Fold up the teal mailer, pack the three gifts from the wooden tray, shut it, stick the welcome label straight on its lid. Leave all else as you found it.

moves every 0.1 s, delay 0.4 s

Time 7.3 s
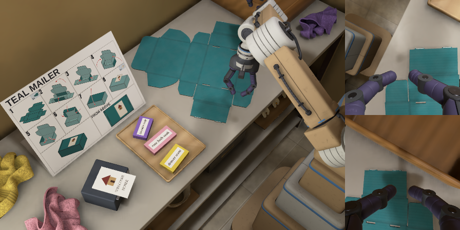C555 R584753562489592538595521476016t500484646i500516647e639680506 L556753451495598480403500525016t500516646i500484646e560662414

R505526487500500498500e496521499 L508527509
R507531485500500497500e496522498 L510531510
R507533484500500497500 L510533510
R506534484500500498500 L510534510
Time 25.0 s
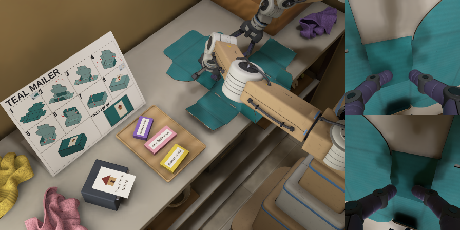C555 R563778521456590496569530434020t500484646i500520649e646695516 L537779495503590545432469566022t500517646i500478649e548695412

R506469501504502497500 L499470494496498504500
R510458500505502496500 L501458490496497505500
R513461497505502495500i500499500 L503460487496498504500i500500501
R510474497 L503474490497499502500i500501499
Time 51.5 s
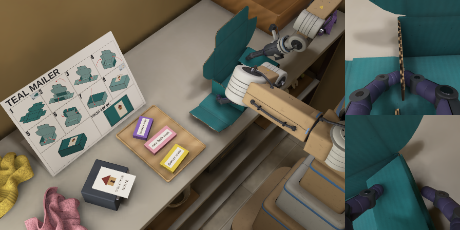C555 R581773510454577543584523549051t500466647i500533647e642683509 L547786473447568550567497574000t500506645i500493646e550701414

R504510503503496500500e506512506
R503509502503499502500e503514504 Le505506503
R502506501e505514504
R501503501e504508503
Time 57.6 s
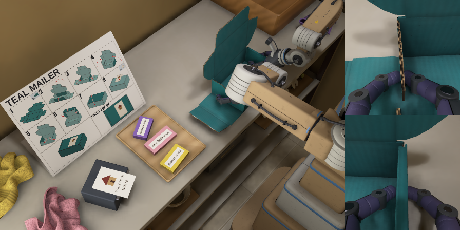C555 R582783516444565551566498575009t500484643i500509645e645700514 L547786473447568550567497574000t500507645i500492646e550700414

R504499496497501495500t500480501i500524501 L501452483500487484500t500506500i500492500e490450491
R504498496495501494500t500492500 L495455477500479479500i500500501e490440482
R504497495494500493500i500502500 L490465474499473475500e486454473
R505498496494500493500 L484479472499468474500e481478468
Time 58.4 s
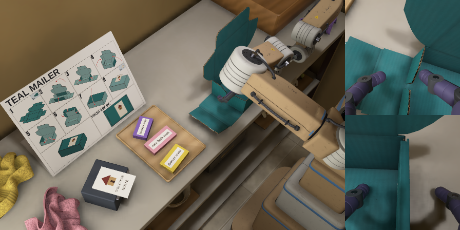C555 R584783513452575545566497575090t500446646i500553647e645698514 L545763461460585534532478592044t500531646i500470647e544677405

R504498495493500493500 L476502472500465478500e488502470
R503499494494500493500 L477509472500466479500e491505476
R502500493494500494500 L478517474499467482500
R499501494497500496500 L484521481498476488500
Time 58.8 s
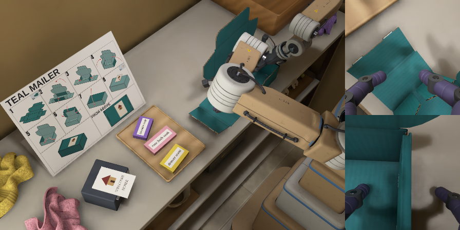C555 R586783511461584538566497575090t500446646i500553647e646695515 L535763448478596518474476594044t500530646i500470647e536677391

R499501495 L492519489498486494500
R500500498500500500500 L498511495499493498500
hold
R502499500
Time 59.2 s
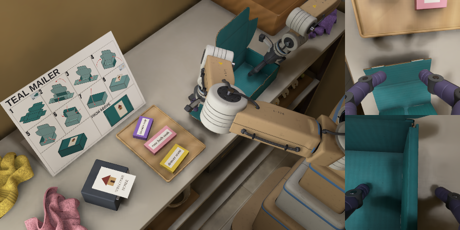C555 R586783508469590530566497575090t500446646i500553647e646693515 L526769437500599511428492569044t500530646i500470647e531680379

hold
L501499499
hold
R502499500
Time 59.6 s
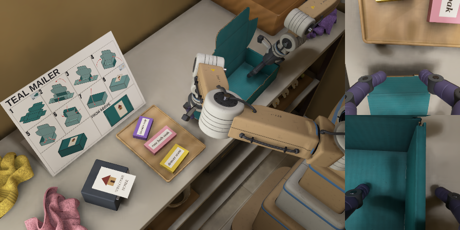C555 R585783507470590530566497575090t500446646i500553647e644694514 L524773435502599510421495562044t500530646i500470647e530684378

R503499501
hold
hold
R502499500
hold
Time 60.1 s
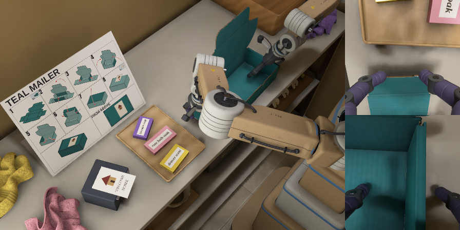C555 R585783507470590530566497575090t500446646i500553647e644694514 L524773435502599510422495562044t500530646i500470647e530684378

R501499498 L501505499t500503501i500497500
R501499496 L499517497
R500501495 L500524497499500500500
R499504496 L502526500t500501500
R499507497 L507519507503500497500
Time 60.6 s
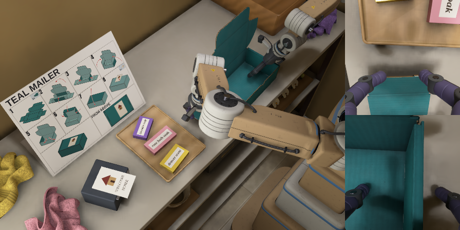C555 R586784507470590530566497575090t500446646i500553647e645694514 L524773435502599510422495562044t500530646i500470647e530684378

R499508497 L511510514510501491500
R500509498 L514502519514501488500
L518499522514501489500
Rt500495501 L518499522511500492500
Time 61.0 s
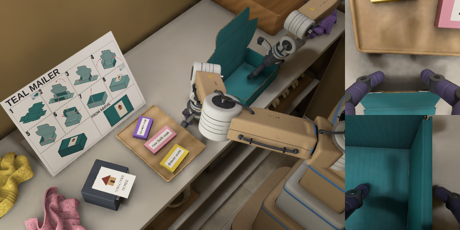C555 R585785506470591530566497575090t500446646i500553647e644695513 L524783434502600509422496562049t500533647i500467647e530690380

R502508500t500494501 L516499519508500495500
Rt500493501 L512498514
Rt500492501 L508497508502501500500
Rt500492501 L505493504501501502500
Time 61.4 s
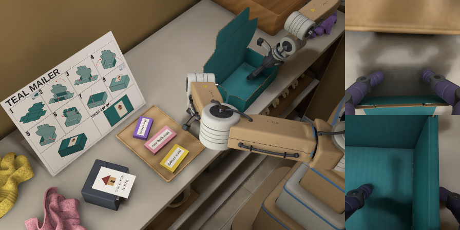C555 R584785505468590529566499575086t500451645i500553647e644695513 L530785442517595525422498563050t500534646i500467647e529695377

Rt500491500 L503488502502500504500
Rt500491500 L502485503503499507500
Rt500490500 L503484504505498509500
L504484505507498512500
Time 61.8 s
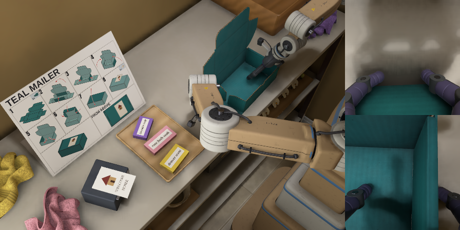C555 R585785505467590528565500576086t500450646i500553647e645695514 L535785448521592532422496563050t500534646i500467647e530697377

Rt500490500 L505485506510497516500e498492489
Rt500489500 L508485509511501522500e499495496
L512485513511508530500t500500499e501498509
Rt500488500 L516486516508513532500
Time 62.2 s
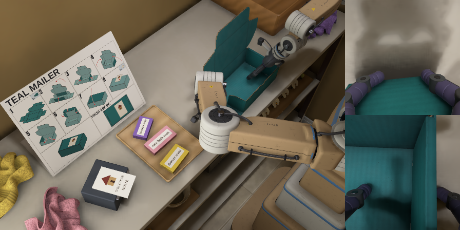C555 R585785505467590528565500576087t500449646i500553647e645695514 L536780450512592536422486562050t500534646i500467647e529695374

L518488518501516528500
Rt500493500 L519492521493518522500
L519495523484520519500
Rt500497499 L518499524478521518500
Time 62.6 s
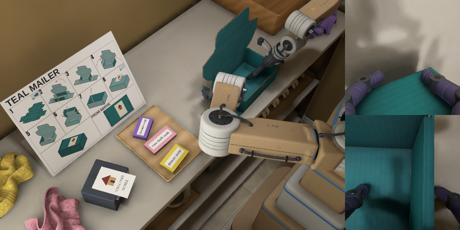C555 R584785505467590528566500576091t500446646i500553647e645695514 L538773455484585551435453559050t500534646i500467647e529693373

L516502523474521519500
Rt500499500 L514506521475522522500t500500501
Rt500500501 L509509516480524526500
Rt500501501 L504511511485527528500
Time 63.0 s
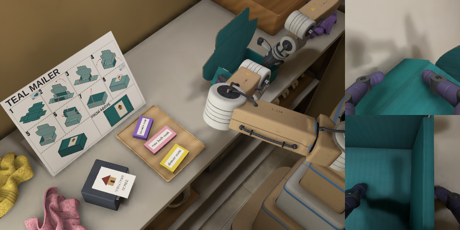C555 R584785505467590528566501575095t500442646i500553647e645696514 L545770463469580551472441576050t500534645i500467647e534688391

Rt500503501 L498514506488527526500
Rt500504501 L494515503490524522500e517509514
Rt500505501 L493514500492521516500e505508505
Rt500505501 L493512497493517511500e495510496
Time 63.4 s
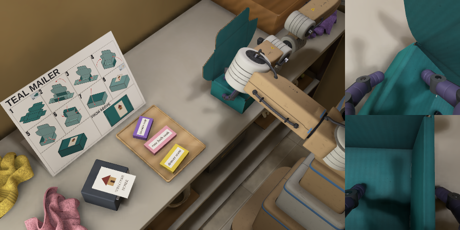C555 R584785505467590528566501575096t500441645i500553647e644696514 L550772472456582537517468593050t500534646i500467647e551685414

Rt500506501 L494510494495510506500e490510495
Rt500507501 L496510495498505503500e492511495
L498510496501502503500e496513498
Rt500507502 L499507497502501503500e497513498
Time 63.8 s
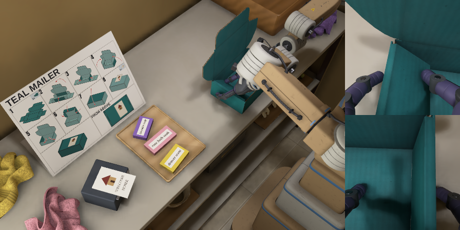C555 R584785505467590528566501575094t500442645i500553647e644696514 L548778475446572544556493582050t500534646i500467647e558688420

Rt500507502 L500505497e496510497
Rt500508502 L499502498e496507496
hold
Rt500509501
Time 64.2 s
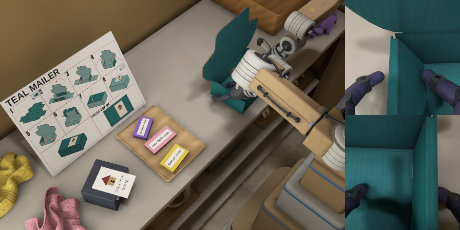C555 R584785505467590528566501575093t500443645i500553647e644696513 L546782473445569547565500576050t500534646i500467647e555693418

Lt500498500
R504507500t500509501
Rt500509501 Lt500499500i500505500
Rt500509501 L500499500
